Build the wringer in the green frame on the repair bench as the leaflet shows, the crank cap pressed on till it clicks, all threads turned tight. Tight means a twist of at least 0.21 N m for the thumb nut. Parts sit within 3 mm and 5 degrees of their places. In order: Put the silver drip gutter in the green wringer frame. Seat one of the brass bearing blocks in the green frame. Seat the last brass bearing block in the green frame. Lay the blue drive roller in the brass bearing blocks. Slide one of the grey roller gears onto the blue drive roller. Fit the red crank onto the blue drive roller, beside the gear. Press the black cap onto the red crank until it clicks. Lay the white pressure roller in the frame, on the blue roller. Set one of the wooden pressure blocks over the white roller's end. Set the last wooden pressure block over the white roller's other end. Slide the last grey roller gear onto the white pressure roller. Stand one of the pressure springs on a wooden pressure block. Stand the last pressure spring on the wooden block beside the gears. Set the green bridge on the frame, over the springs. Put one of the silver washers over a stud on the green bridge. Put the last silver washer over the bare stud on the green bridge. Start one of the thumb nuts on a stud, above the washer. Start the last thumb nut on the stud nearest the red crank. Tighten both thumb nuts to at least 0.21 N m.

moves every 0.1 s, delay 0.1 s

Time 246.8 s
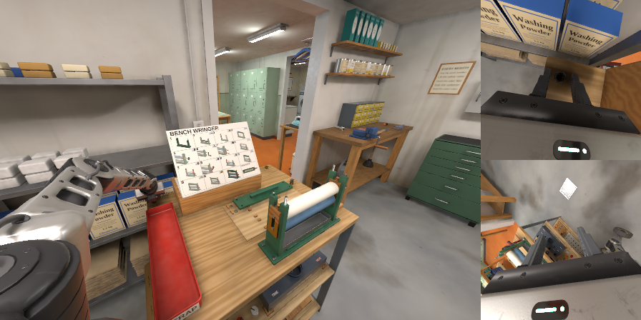C525 R612552229530588538490542410061e603536144 L391628408471582550587500550038e414546319 E537525

hold
L500500500500500500462
hold
hold
hold
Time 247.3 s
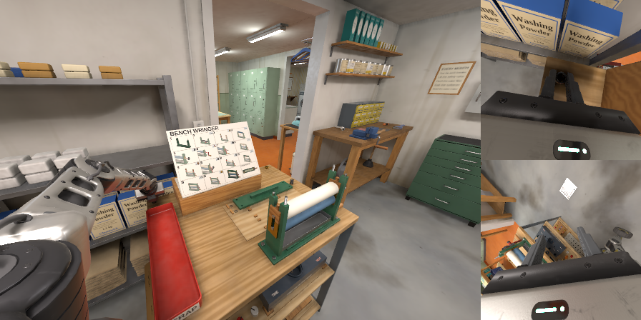C525 R612552229530588538490542410061e603536144 L391628408471582550587500550020e414546319 E537525

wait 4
L499500500
hold
hold
hold
L500488499499500500500
L502475498497502501500
L510463491493509503500
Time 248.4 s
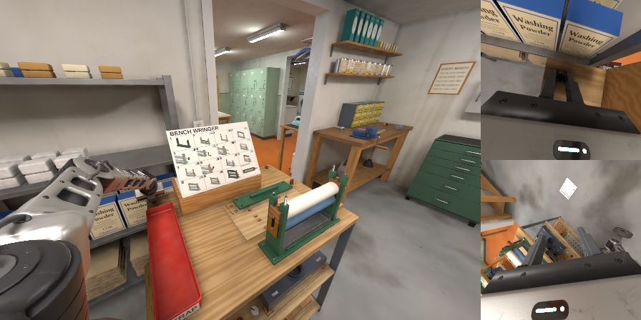C525 R612552229530588538490542410061e602535144 L391625408471582549587500550020e412543317 E537525

L521459483489515504500
L532462475486520505500
L541469468485523506500
L545474464484526506500
L547476463483529505500
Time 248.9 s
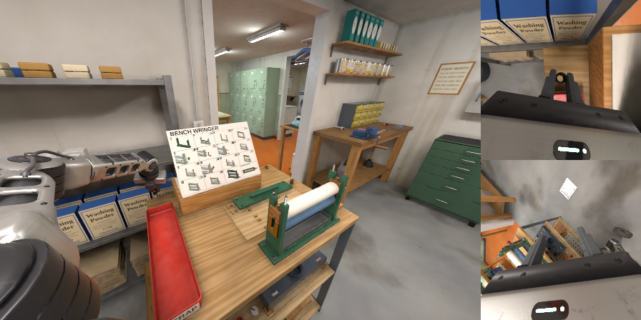C525 R612552229530588538490542410061e603536144 L406606396478589539597516517020e399539306 E537525

L548477463482531504500
L549478462481533503500
L550478463482535501500
L551478464483536500500
L553478466483538498500
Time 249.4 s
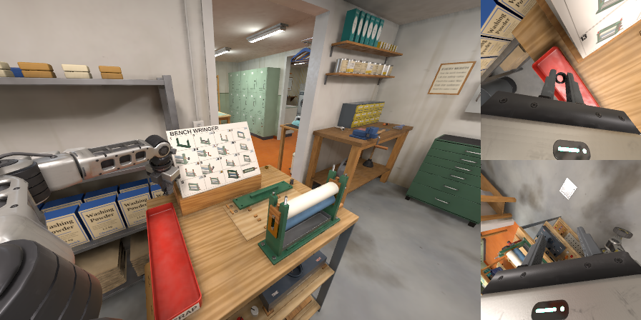C525 R612552229530588538490542410061e603536144 L431593376490598520587518454020e398538305 E537525

L554477468484539496500
L555477470485539494500e517489518
L556477471486539493500e521487520
L558476474487539491500e523486521
L557476476489539489500
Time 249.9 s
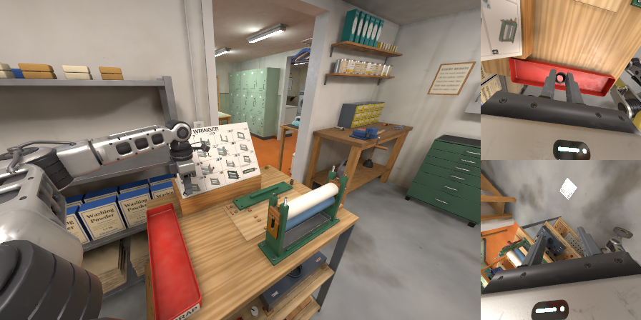C525 R612553229530588538490542410061e602536144 L460582359504600495535494406020e407534314 E537525

L558476479490538487500
L558476481491536486500
L558476483493534485500
L558476485494533483500e538489519
L559476487495531482500e540490517
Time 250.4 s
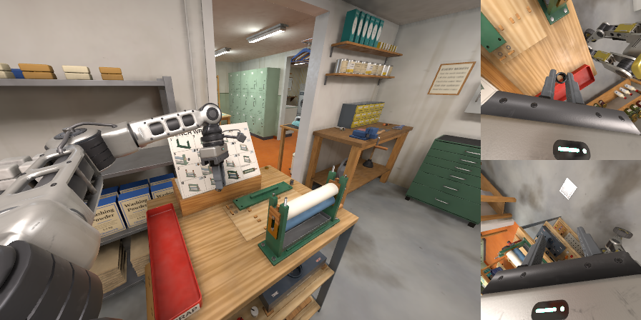C525 R612554229530588538490542410061e602536144 L490569349516595472465479409020e425528325 E537525

L559476487496529482500e542492515
L559479487497526483500e545494513
L558484488498523483500e544498510
L549498489499519485500e536504507
L536513492499515488500
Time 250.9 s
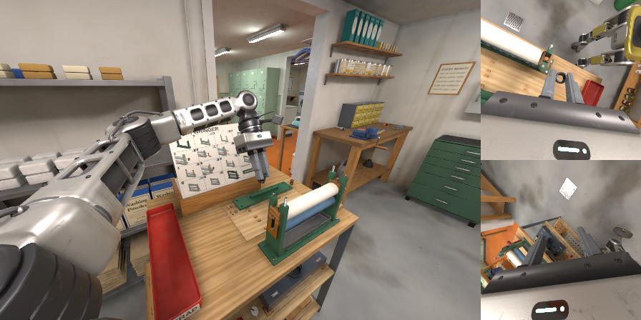C525 R612553229530588538490542410061e602536144 L522558342527585455421492439020e448526331 E537525

L519523496499510492500
L506526499500505495500
L500522500
L499515500
L499508500
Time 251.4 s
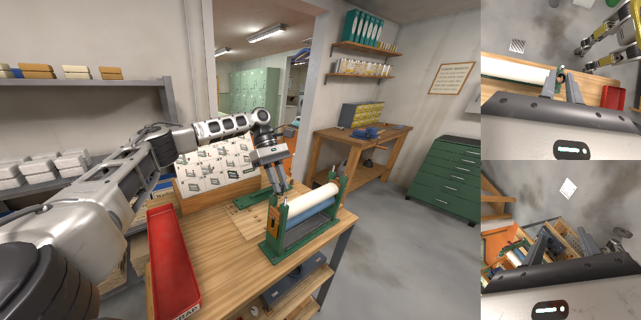C525 R612553229530588538490542410061e602536144 L529569340529582451414501450020e450532332 E537525

hold
hold
hold
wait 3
L500505500499500500500
L500510500
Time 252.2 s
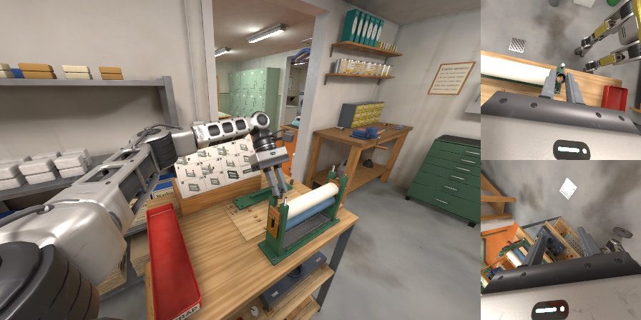C525 R612553229530588538490542410061e602536144 L529571340529582451414500450020e450533332 E537525

L500514500
L500515500
L500514500e499503500
L500512500e499502500
L500510499e500501500
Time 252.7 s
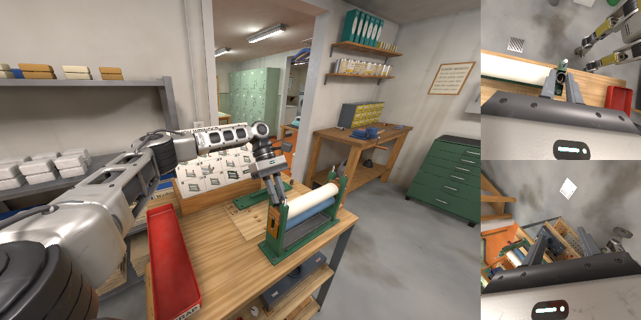C525 R612554229530588538490542410061e602536143 L529578340529582450414500450020e450535332 E537525

L500509500
hold
hold
hold
hold
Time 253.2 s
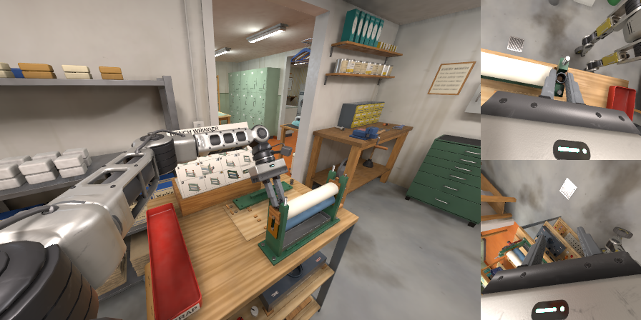C525 R612553229530588538490542410061e602536144 L529580340529582450414500450020e450535332 E537525

L500501500500500500513
hold
hold
hold
L499498501
L497490506
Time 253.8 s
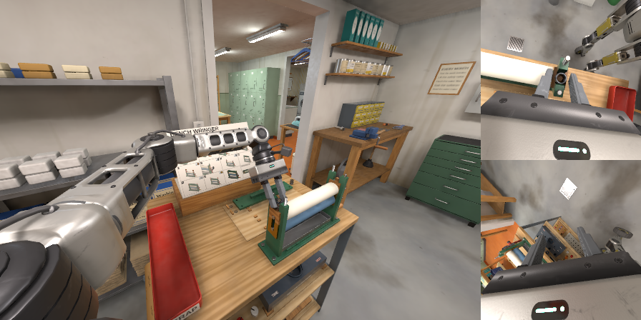C525 R612553229530588538490542410061e602536144 L529580340529582450414500450033e450535332 E537525

L493480512
L490470518
L486462518
L481458503
L478459487e478483496
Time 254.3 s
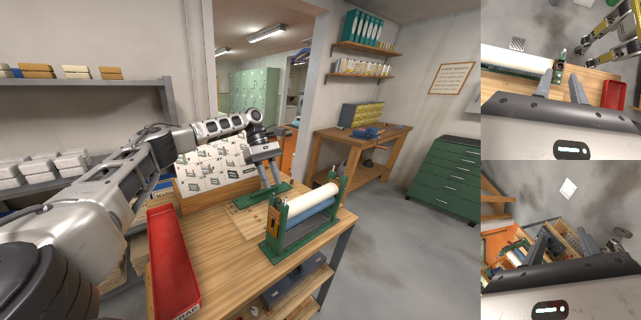C525 R612553229530588538490542410061e602536144 L522563346530582450414500449033e448530331 E537525

L479466475
L483475472
L489485478
L493491486
hold
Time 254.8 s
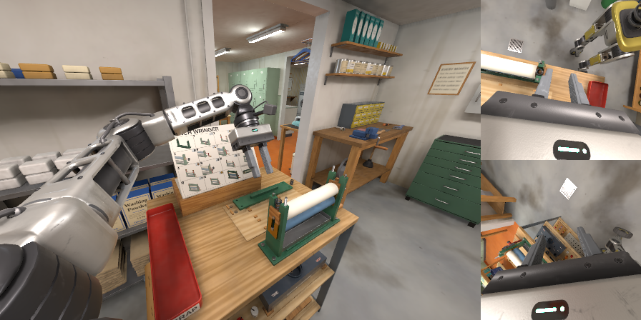C525 R612553229530588538490542410061e602536144 L514552335529582451414500449033e437526329 E537525

L499499498
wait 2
B500500499
B500500491
B500500476
L501500500 B500500460
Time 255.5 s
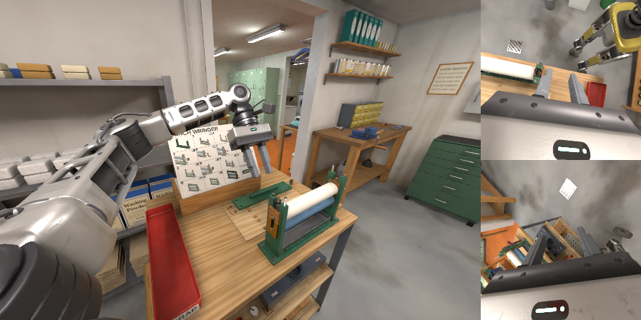C525 R612553229530588538490542410061e601536142 L514551335529582450414500450033e438526330 E537525

R501500498 L502500499 B500500446
B500500437
R500500499 L501500500 B500500431
B500500429
B500500431
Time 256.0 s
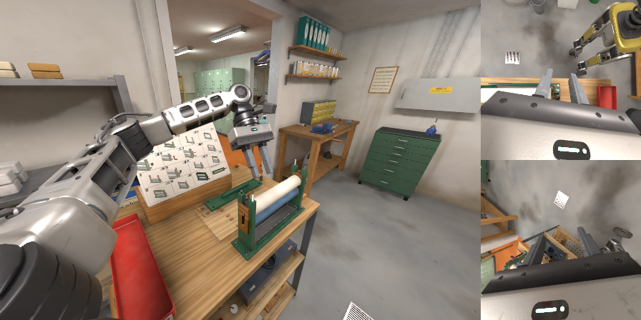C525 R612553229530588538490542410061e602536143 L514551335529582450414500450033e437526329 E537525

B500500437
B500500447
B500500459
L499500500 B500500474
R500500501
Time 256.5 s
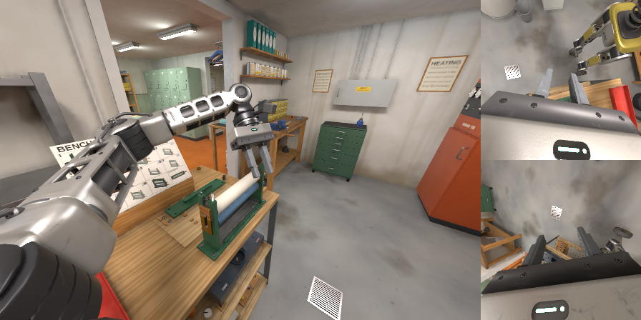C525 R612553229530588538490542410061e601536143 L514551335529582450414500450033e438526329 E537525

R500500502 L498500501 B504500499
B512500502
B520500501
L502501501 B528500500
B536500500
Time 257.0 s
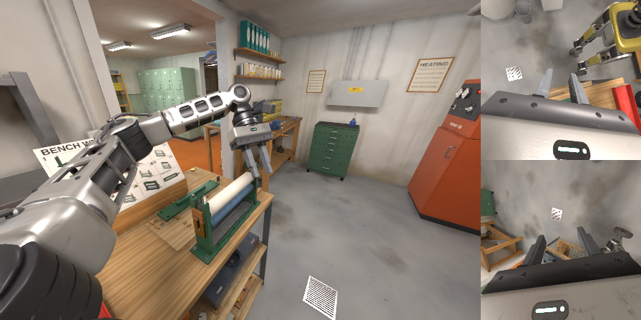C525 R612553229530588538490542410061e603536145 L514551335529582450414500449033e438526330 E537525

B543500501
B548500501
B554500501
R500500500 B559500501
B564500501
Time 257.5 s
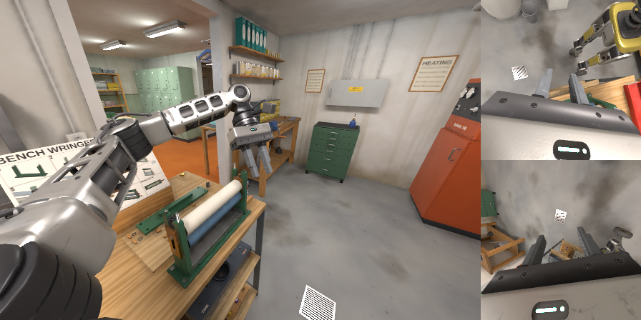C524 R612553230530588538490542410061e605536147 L514551335529582450414500450033e439526332 E537525

B567500501
B569500501
B571500501
B572500501
B572500501
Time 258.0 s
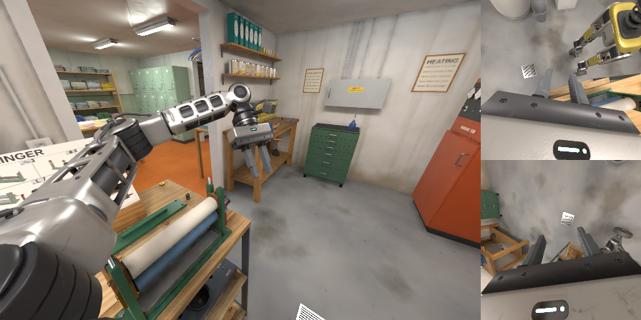C525 R612553229530588538490542410061e605536147 L514551335529582450414500450033e439526332 E537525

B571500502
B569500502
B566500501
B562500501
B558500501
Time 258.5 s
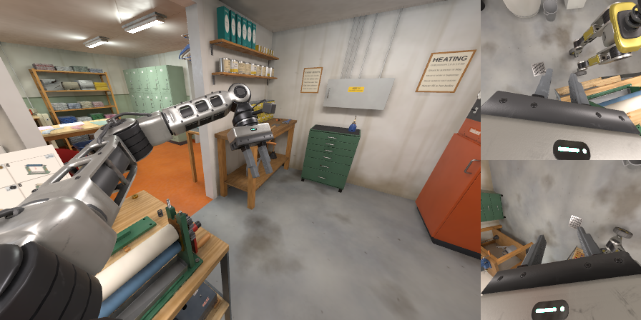C525 R612553229530588538490542410061e604536146 L514551335529582450414500450033e438526331 E537525

B553500501
B548500501
B541500501
B534500500
B526500500
